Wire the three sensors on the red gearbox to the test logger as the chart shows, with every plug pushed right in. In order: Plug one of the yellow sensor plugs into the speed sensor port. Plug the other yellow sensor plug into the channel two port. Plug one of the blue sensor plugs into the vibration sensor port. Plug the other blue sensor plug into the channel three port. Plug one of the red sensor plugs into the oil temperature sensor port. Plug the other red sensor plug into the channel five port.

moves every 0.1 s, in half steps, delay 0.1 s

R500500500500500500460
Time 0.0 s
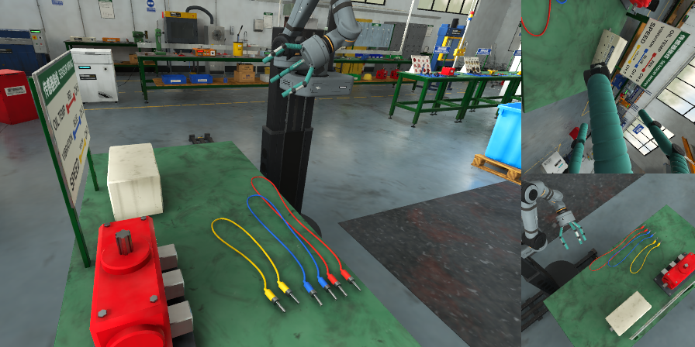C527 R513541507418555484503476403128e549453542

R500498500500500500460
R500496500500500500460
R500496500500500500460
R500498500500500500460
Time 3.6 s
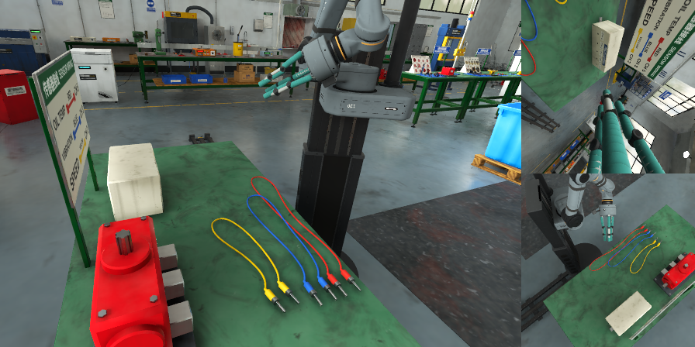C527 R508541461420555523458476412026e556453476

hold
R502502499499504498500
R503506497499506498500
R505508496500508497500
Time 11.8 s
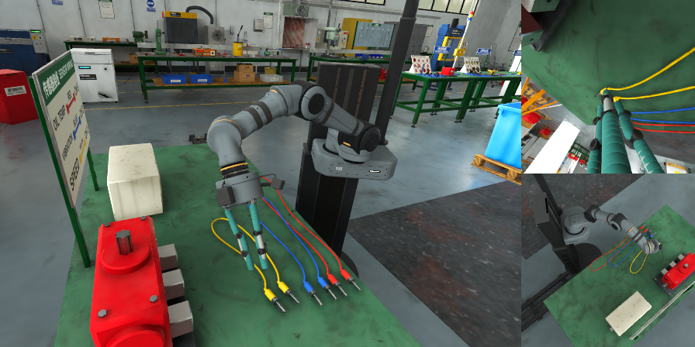C527 R509619369532582453453557568026e531542436

R517530476
R520538471500498500500
R522540470500498500500
R516536475
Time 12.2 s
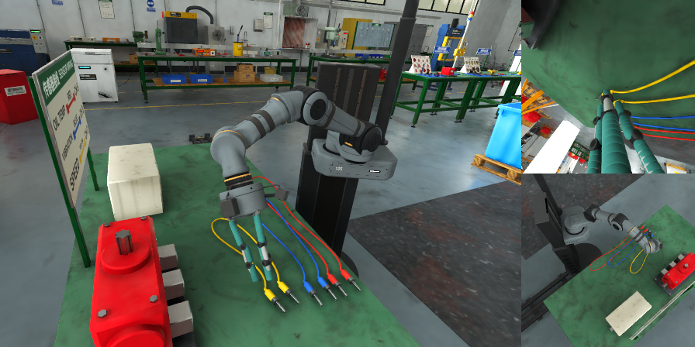C527 R513625364534582453453558567026e532547432

R512526483
R507516489
R503508495
R502504499
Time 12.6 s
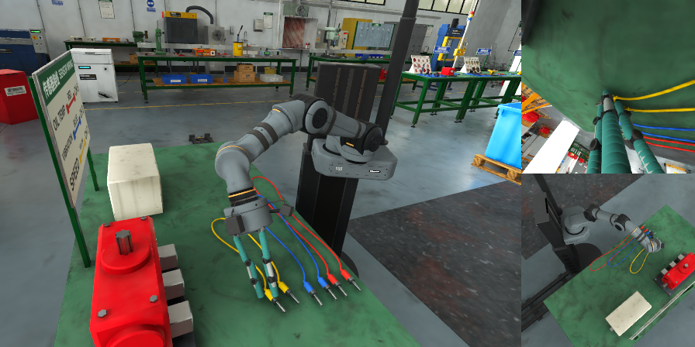C527 R515630360534582453453558567026e533549430

hold
hold
R502504499500500500474
hold
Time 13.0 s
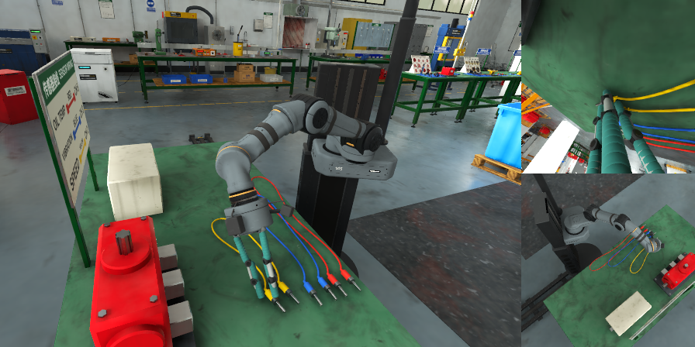C527 R515630360533582453453558567025e533549430

R500506497
hold
hold
hold
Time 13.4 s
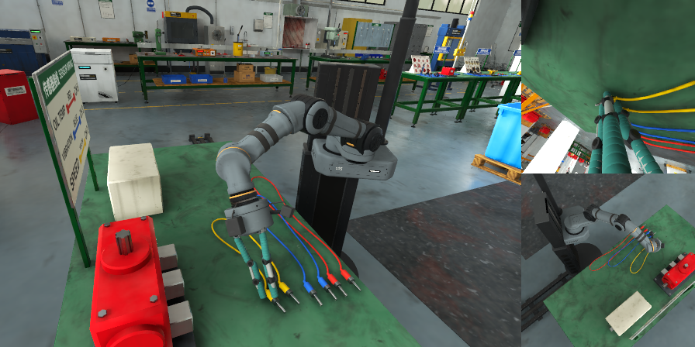C527 R515631360533582453453558567018e533550430

hold
hold
hold
R497488503
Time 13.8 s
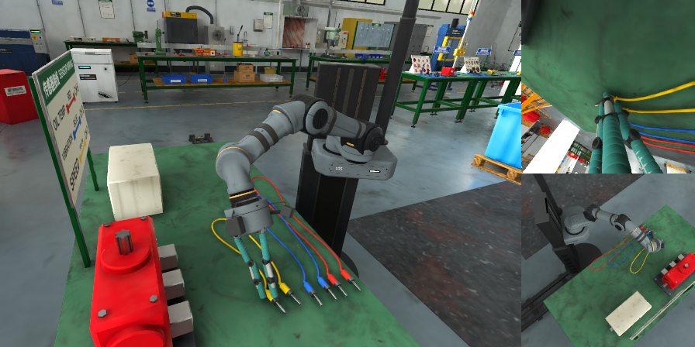C527 R515631360534581453453558567017e533550430

R494472505500502500500
R489458509500510500500
R484452515500520500500
R483458517500532500500
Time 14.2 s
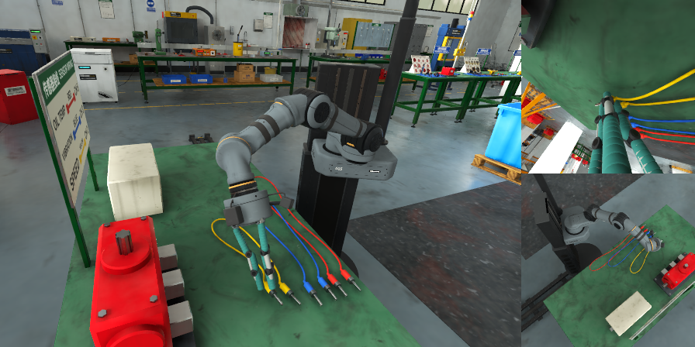C527 R513623362529581450458558570017e536544433

R481468518501540502500
R478476520503544500500
R474478526503548500500
R471482528500550500500
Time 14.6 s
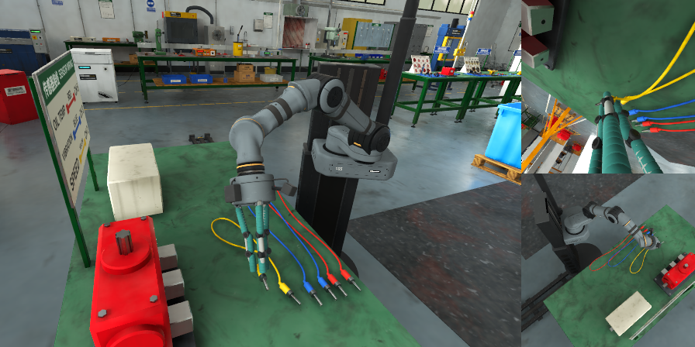C527 R508617366512582444484557580017e545536439

R471484528501552502500
R470488529501550502500
R469492528501550502500
R467492529502550499500
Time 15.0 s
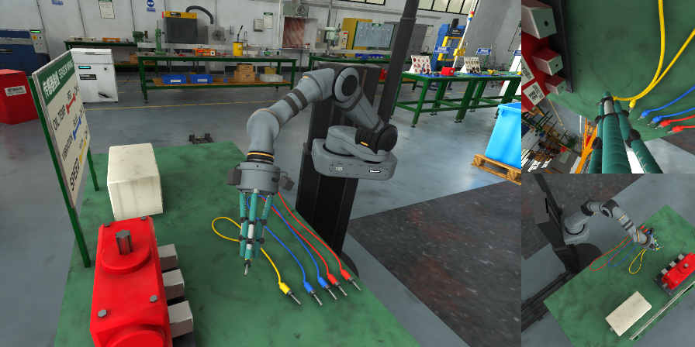C527 R501614373489582444516557580017e554530444

R470494529503550500500
R467496529503552500500
R467496526501552502500
R466498525500550500500
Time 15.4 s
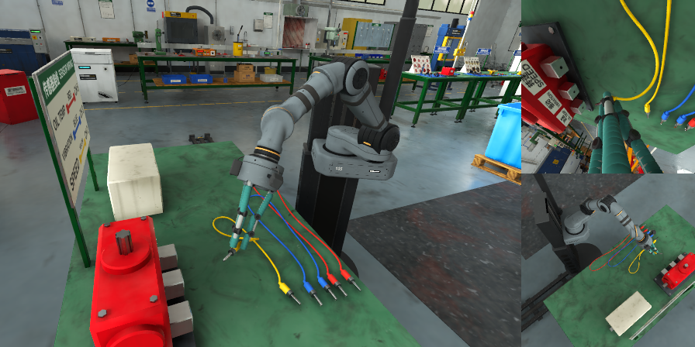C527 R494613379470583453546556569017e559526445

R465502523500550500500e511502488
R464506519502550499500e506508482
R464508513500550500500
R463514509500544500500
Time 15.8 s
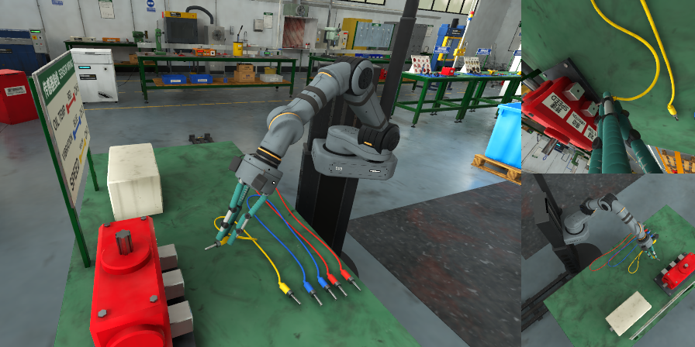C527 R486614384455583468569555547017e560527442

R465520505501536502500
R469522499501524502500
R475522494
R485514497
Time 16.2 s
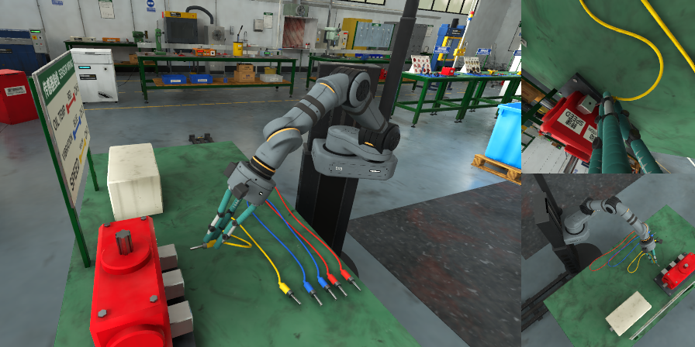C527 R479619384450584477576555534017e557534437

hold
hold
R503500500500502500500
hold
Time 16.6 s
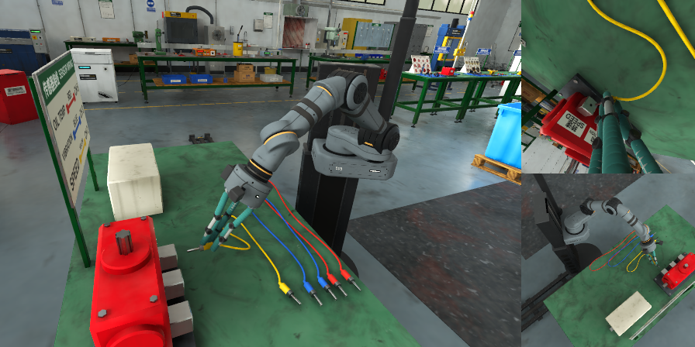C527 R479619384450583477576555534017e557534437

hold
hold
R496502498
R492504496
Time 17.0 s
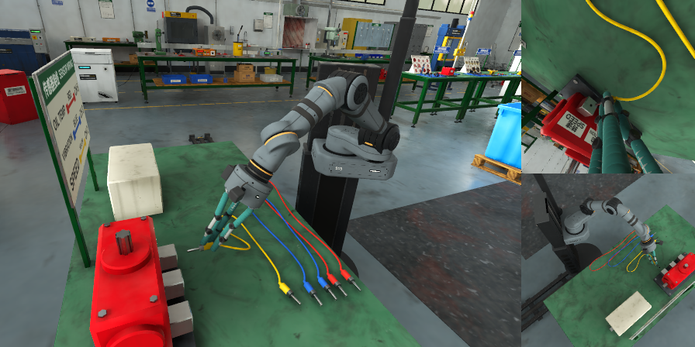C527 R478619384450583477576555534017e556535436

R491504495
R491502495501502502500
R489500496
R490500498
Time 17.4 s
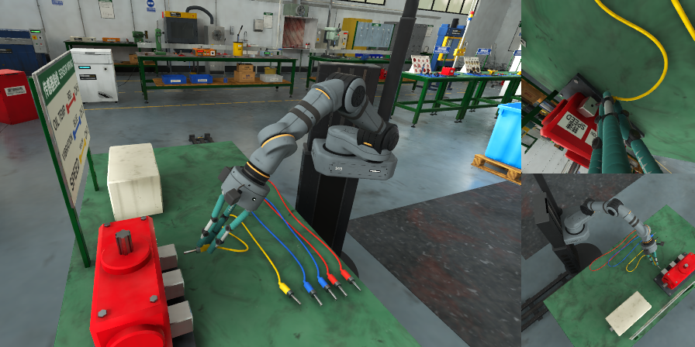C527 R476620383449583478576555533017e555536435

R490502498498500501500
R491500495
R491500495
R491500495
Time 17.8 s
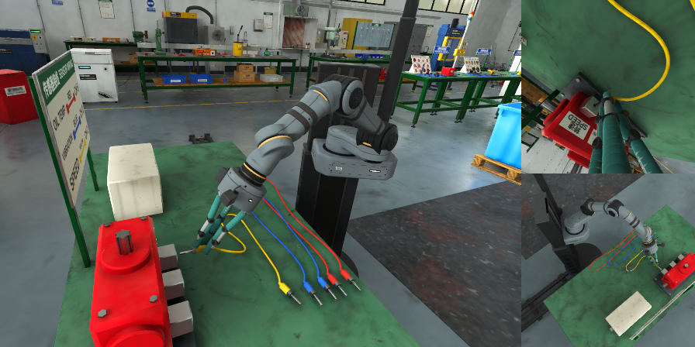C527 R474620382449583478576556533017e553537434

R490500498
R489498496
R491500495
R491502495500500497500
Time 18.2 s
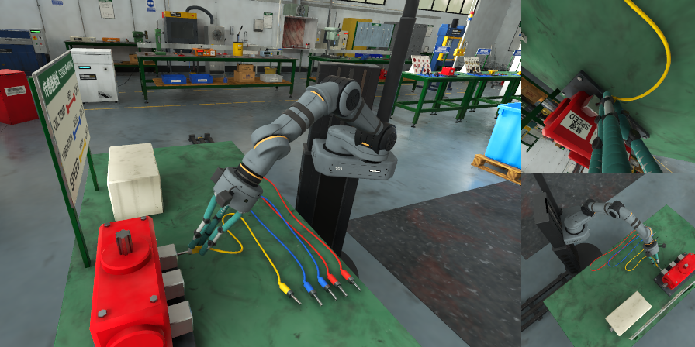C527 R472620381449583478576556533017e551538434

R489500496502500496500
R489500496502500496500
R489500496502500496500
R487502497
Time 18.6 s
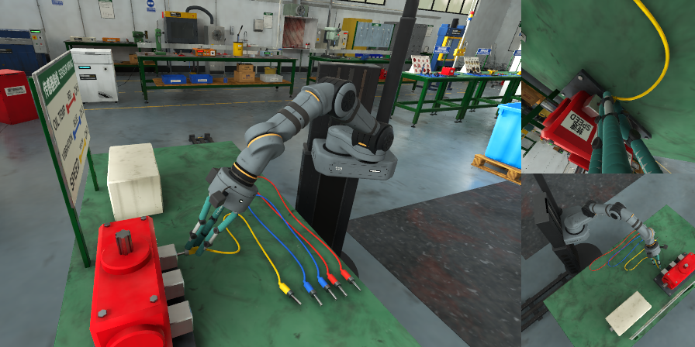C527 R470620380452585479578553534017e548539432

R485502494500500497500
R485502494
R485502494
R483502495
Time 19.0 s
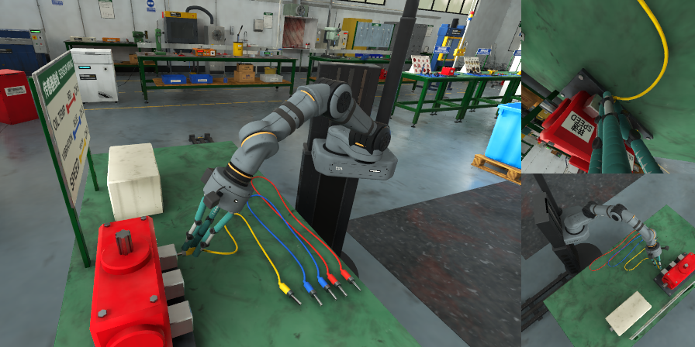C527 R469620379453586480579551534017e545539431

R479502494
R475502492
R474500490
R472500491
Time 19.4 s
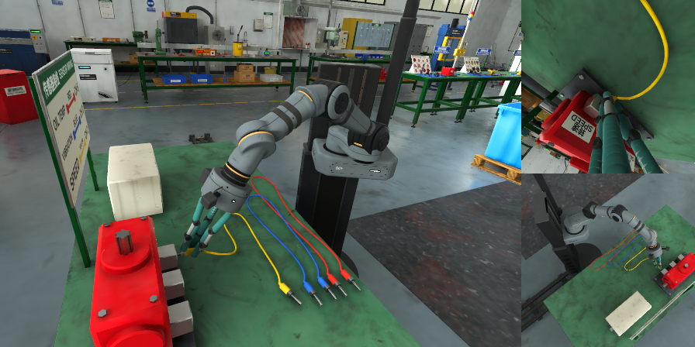C527 R467620378454586480579550534018e543540431

R475500492
R479500494
R485500497
R490500498
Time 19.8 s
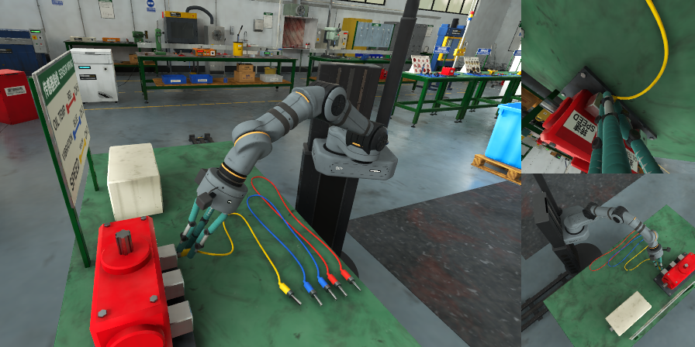C527 R466620378454586480579550534017e542541430

R494500499
R498500501
R501500502
hold
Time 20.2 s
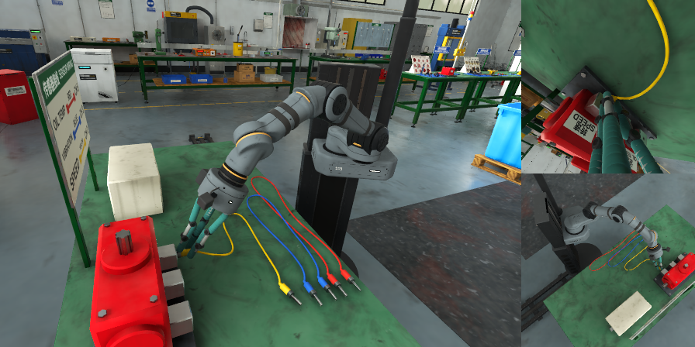C527 R466620378453586479579552534017e544540431

hold
hold
R503500503
hold
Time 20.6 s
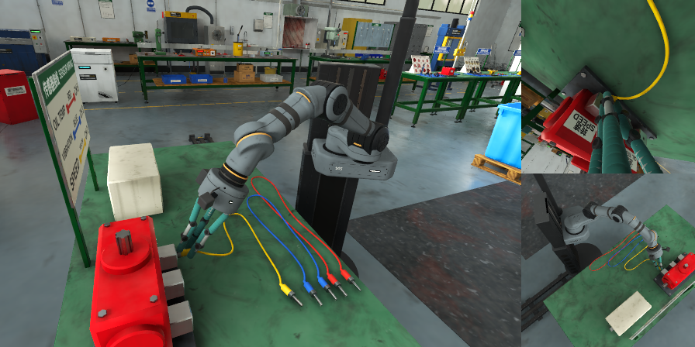C527 R466620378452585479578552534017e544540431

hold
hold
hold
hold
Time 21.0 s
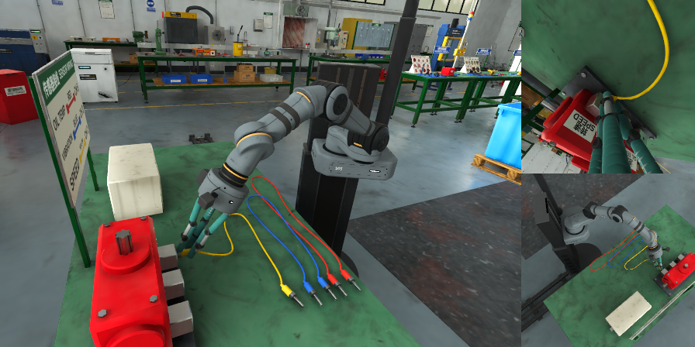C527 R466620378452585479578552534017e544540431

hold
hold
hold
hold
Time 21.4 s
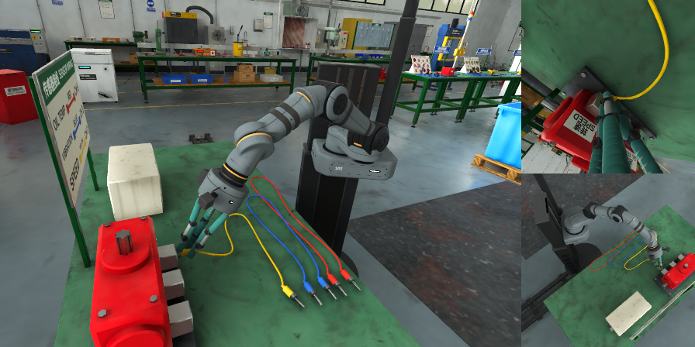C527 R466620378452585479578552534017e544540431

hold
hold
hold
hold
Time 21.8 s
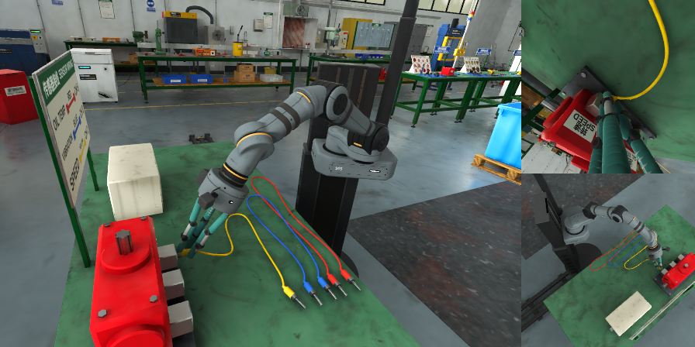C527 R466620378452585479578552534017e544540431

hold
hold
hold
hold
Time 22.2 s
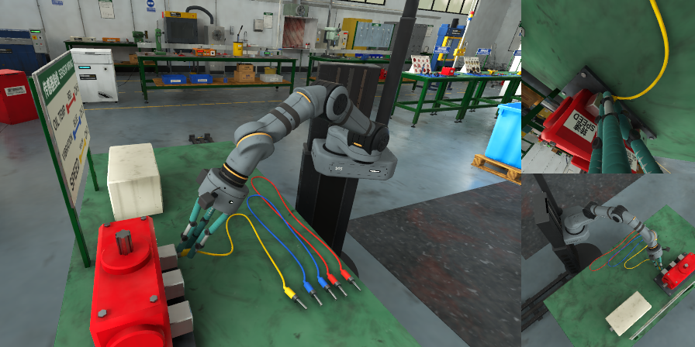C527 R466620378452585479578552534017e544540431

hold
hold
hold
hold
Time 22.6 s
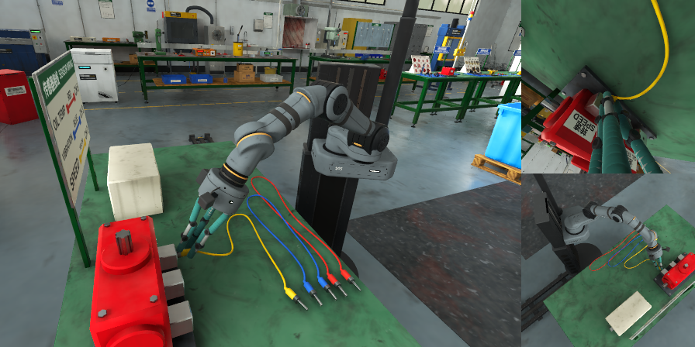C527 R466620378452585479578552534017e544540431

hold
hold
hold
hold
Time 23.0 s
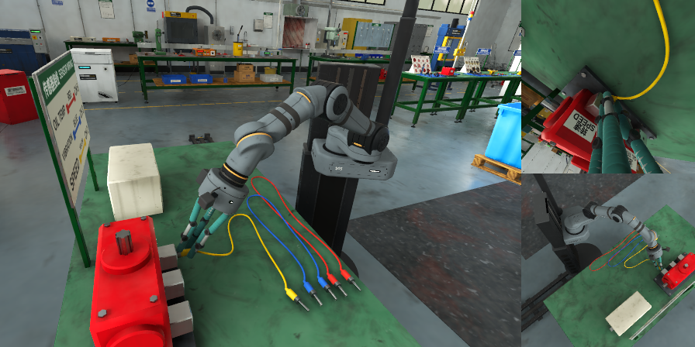C527 R466620378452585479578552534017e544540431

hold
hold
hold
hold
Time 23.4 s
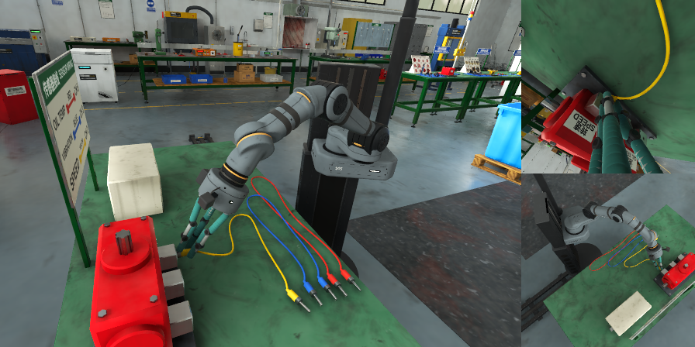C527 R466620378452585479578552534017e544540431

hold
hold
hold
hold
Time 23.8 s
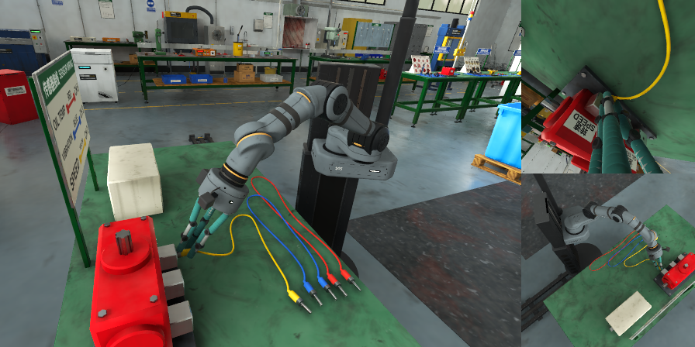C527 R466620378452585479578552534017e544540431

hold
hold
hold
hold
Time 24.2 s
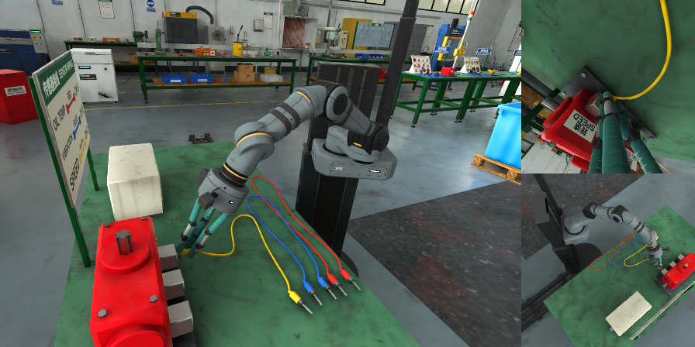C527 R466620378452585479578552534017e544540431

hold
hold
hold
hold
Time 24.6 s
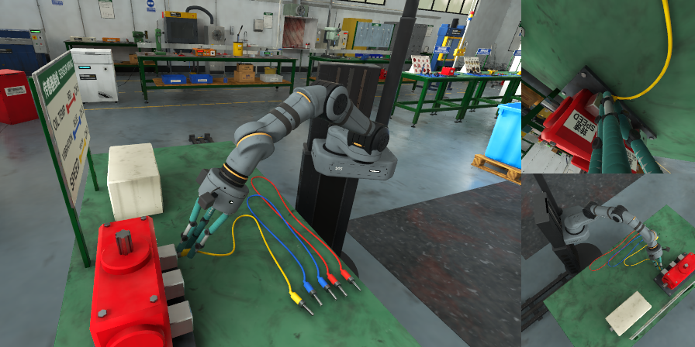C527 R466620378452585479578552534017e544540431

hold
hold
hold
hold
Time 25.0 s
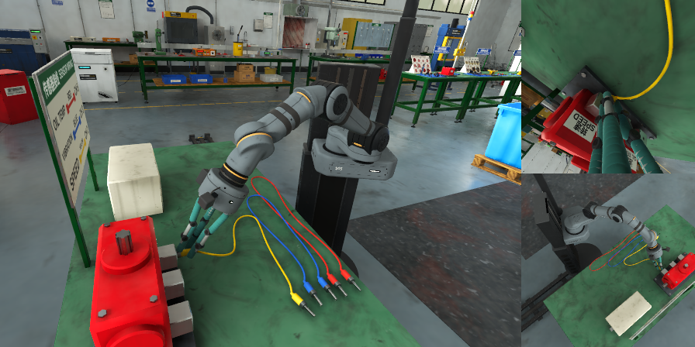C527 R466620378452585479578552534017e544540431

hold
hold
hold
hold
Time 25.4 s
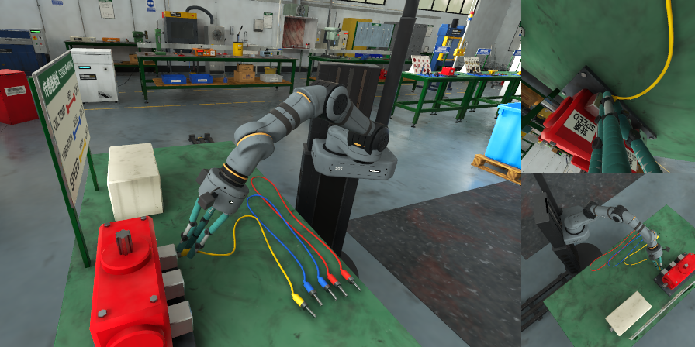C527 R466620378452585479578552534017e544540431

hold
hold
hold
hold
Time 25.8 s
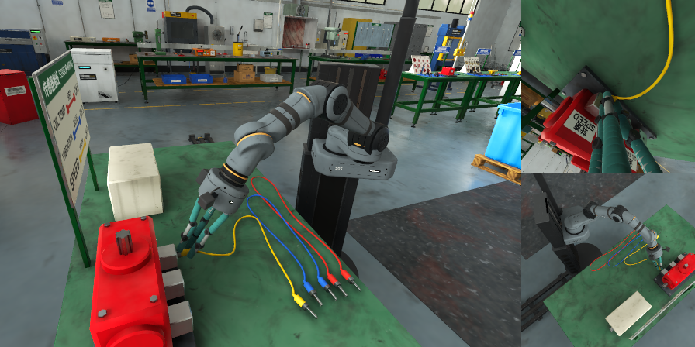C527 R466620378452585479578552534017e544540431

hold
hold
hold
R503500503502500499510
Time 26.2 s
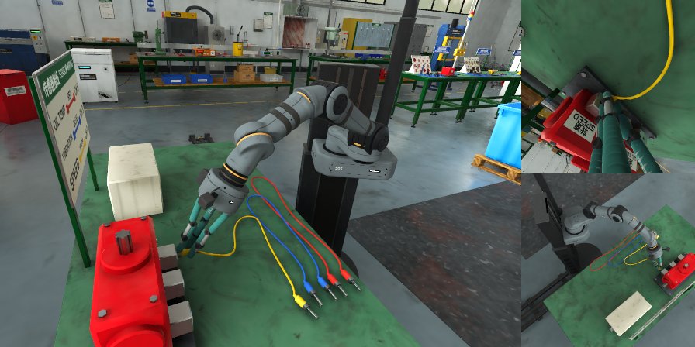C527 R466620378452585479578552534017e544540431

R503500503502500499508
hold
hold
R500498500
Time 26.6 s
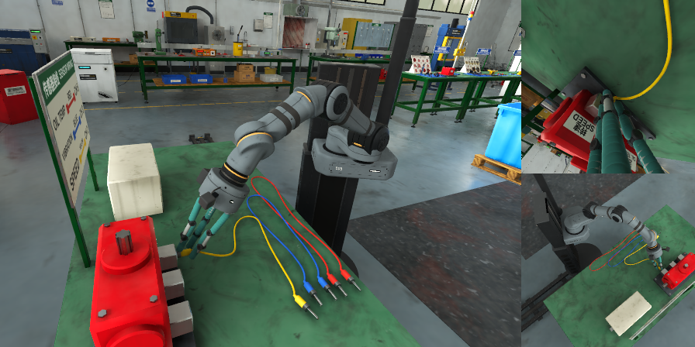C527 R467620379453586479579551534025e544540431

R507488502
R515476506
R526462510498492501500
R534456511500482500500
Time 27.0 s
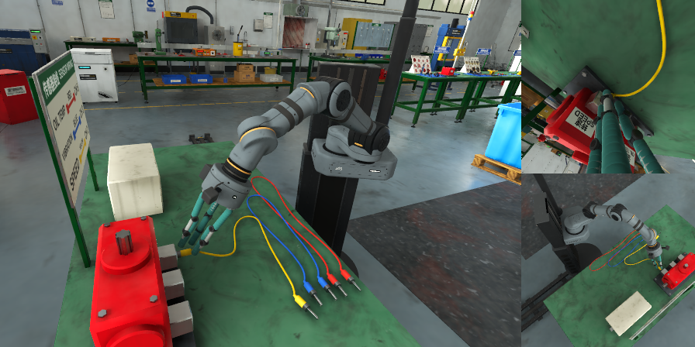C527 R470615380453585478577552536026e547536433

R540460511500470500500
R543472509501460502500
R551484505500452500500
R557494500500448500500
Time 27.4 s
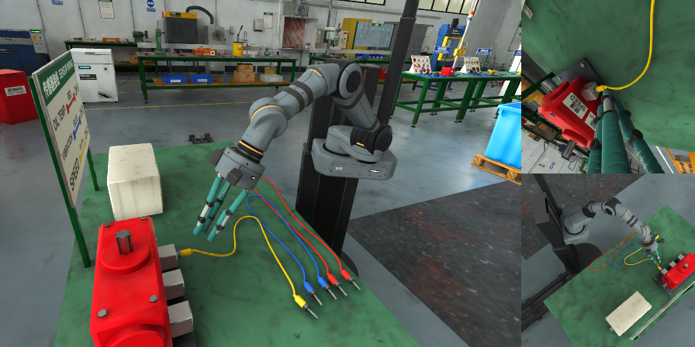C527 R480609381460585465563553556026e553526441

R557502498500448500500
R558504492502448499500
R557506485500448497500
R557506482499448498500
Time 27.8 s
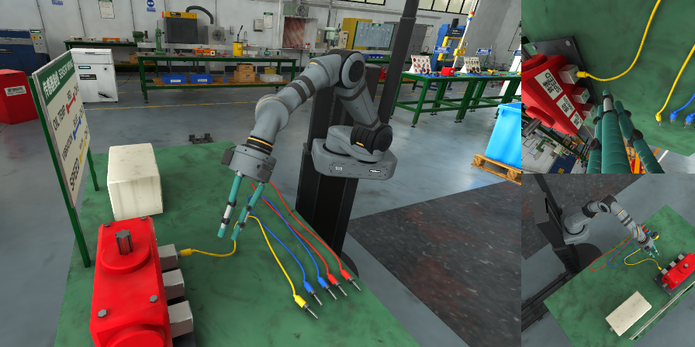C527 R492609380476584452537554576026e555522446

R556506480499448498500
R556506480499448498500
R555506479497446497500
R555508479497446497500
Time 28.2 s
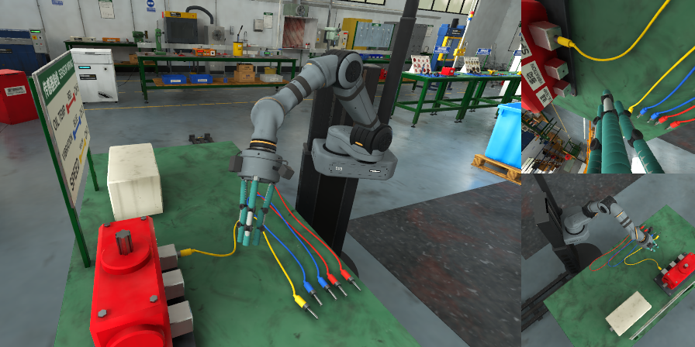C527 R505610375496583445504555583026e552523446

R555508479499448498500
R555510479499448498500
R552512476497448497500
R550516475497450497500
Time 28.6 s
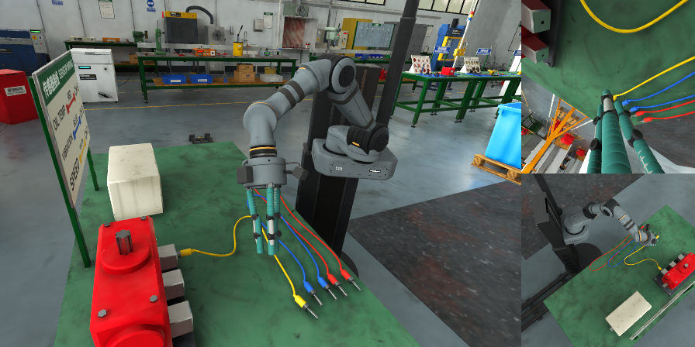C527 R517611371519583447472556578026e547527441

R544520475499456498500
R540524476499464498500
R529528479499478498500
R517526483
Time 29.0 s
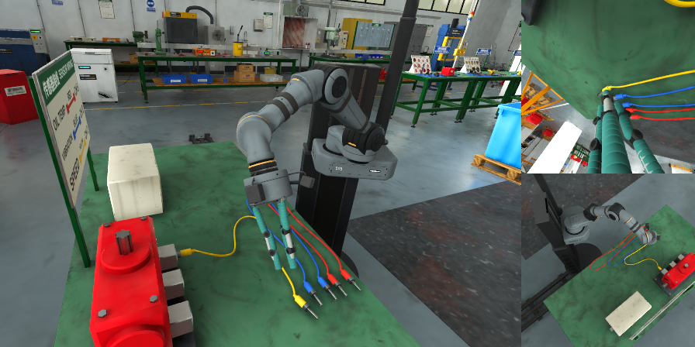C527 R525617366533582453453557567026e543532435

R508514491500498500500
R503504497
hold
hold
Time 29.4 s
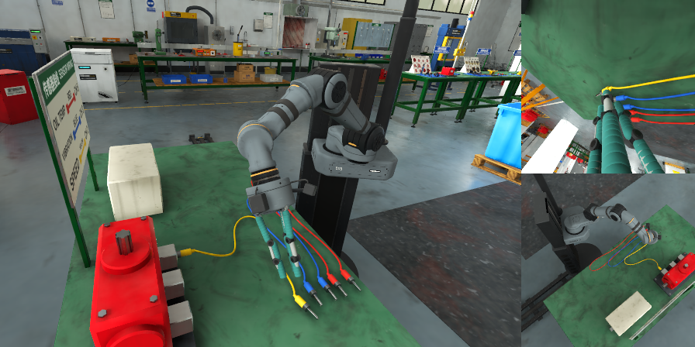C527 R526619365533582454452557567026e542534434

hold
hold
R505508493
R508516488
R515530480500498500500
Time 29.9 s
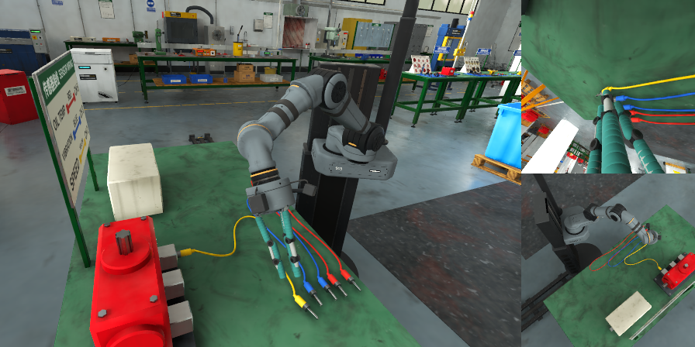C527 R527620364533582453453557567026e543535433

R517538476
R518538475500498500500e509534480
R515534477e506526482
R512526486e504514489
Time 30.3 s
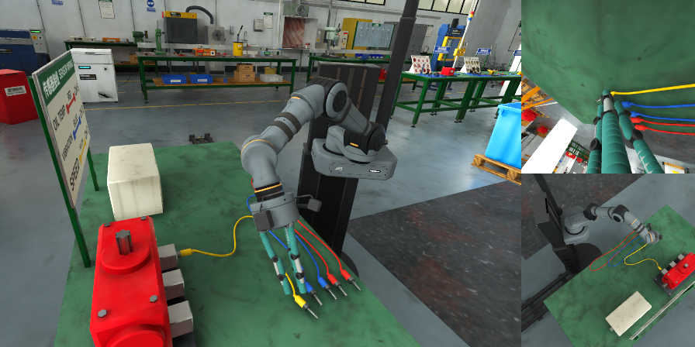C527 R531627359534582454451557566026e543541428

R505518493e503510495
R502508496
hold
hold
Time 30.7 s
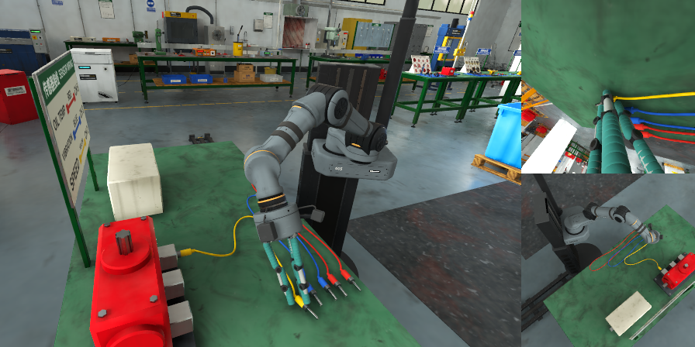C527 R532630357534582454452557566026e543542428

R502504499500500500474
hold
hold
hold
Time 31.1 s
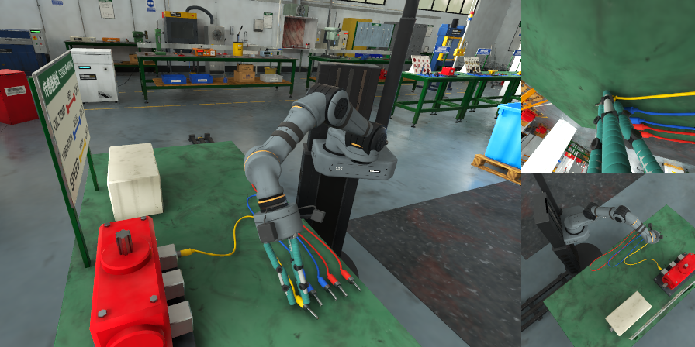C527 R532631357534582454451557566019e544542428

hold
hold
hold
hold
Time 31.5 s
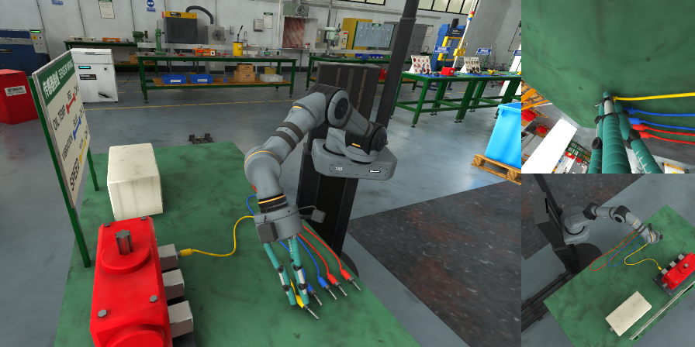C527 R532631357534582454452557566017e544542428

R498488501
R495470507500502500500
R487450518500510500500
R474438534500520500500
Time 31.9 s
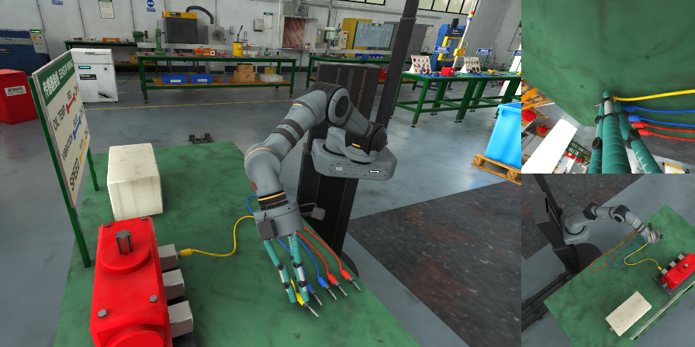C527 R531626358533582453453557567017e545538430

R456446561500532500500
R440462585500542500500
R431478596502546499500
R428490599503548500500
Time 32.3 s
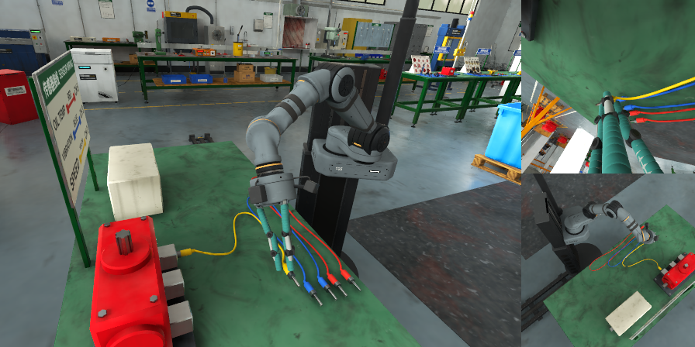C527 R520616373519582445472558577019e549527444

R428498599503548500500
R429498601503548500500
R428496602503548500500
R426496603503548500500
